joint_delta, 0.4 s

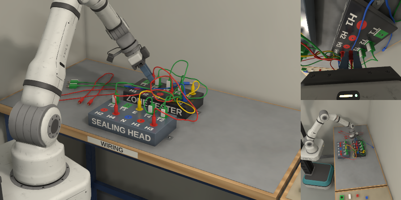R joints -24 32 99 -46 47 101, 646 138 110, 38 -40 -83, 72 70 -1, 11. Torso joints 481. Base. Camera -534 -1001 805, 65 63 -43, 70 -71 2

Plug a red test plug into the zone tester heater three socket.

R500508507491488515489 B500500500
